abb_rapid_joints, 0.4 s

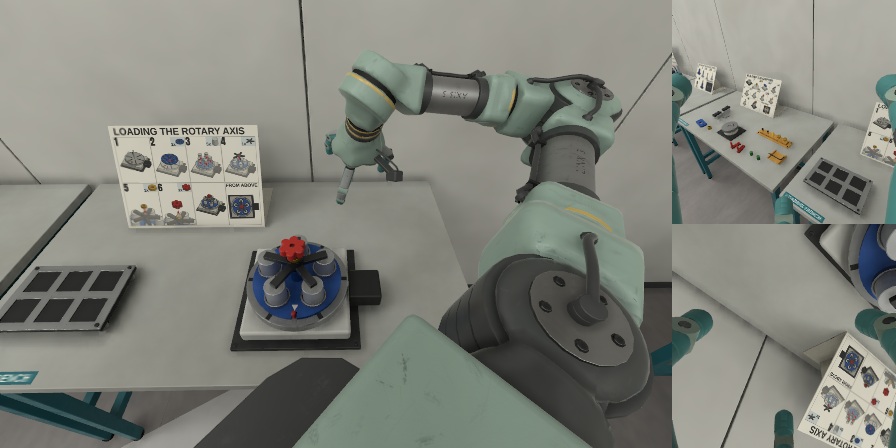R joints 99 82 -88 129 -147 114 131, 416 -451 301, 36 -26 -90, 56 83 -1, 118, tips 0 -67 146, 58 33 147, -58 33 147. L joints 28 96 17 137 -134 65 -26, 440 367 635, 99 -10 -7, -6 -90 42, 142, tips 0 82 147, 71 -41 147, -71 -41 147. Torso joints 438. Base. Head -46 46. Camera 79 -59 675, 48 -50 -72, -72 -70 0
T_ROB_R: MoveAbsJ [98.6,81.8,-88.4,129.1,-146.6,114.1,131.4], vmax, fine, tool0;
T_ROB_R: g_MoveTo 117.7;
T_ROB_R: Set_thumb [0.0,-66.9,146.4];
T_ROB_R: Set_index [58.0,33.3,146.7];
T_ROB_R: Set_middle [-57.9,33.3,146.6];
T_ROB_L: MoveAbsJ [27.9,96.3,17.0,136.6,-134.4,65.1,-25.9], vmax, fine, tool0;
T_ROB_L: g_MoveTo 142.1;
T_ROB_L: Set_thumb [0.0,82.0,146.6];
T_ROB_L: Set_index [71.1,-41.0,146.5];
T_ROB_L: Set_middle [-71.1,-41.0,146.5];
Set_torso [438.3];
Set_base [0.0,0.0,0.0];
Set_head [-45.8,45.8];

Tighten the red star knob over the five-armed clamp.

T_ROB_R: MoveAbsJ [97.4,86.3,-88.9,129.8,-150.9,109.7,125.5], vmax, fine, tool0;
T_ROB_R: g_MoveTo 118.2;
T_ROB_R: Set_thumb [0.0,-67.1,146.3];
T_ROB_R: Set_index [58.7,33.8,146.4];
T_ROB_R: Set_middle [-58.4,33.5,146.5];
T_ROB_L: MoveAbsJ [27.7,96.4,17.0,136.5,-134.5,64.9,-25.7], vmax, fine, tool0;
Set_base [0.1,0.1,0.0];
Set_head [-45.7,45.8];
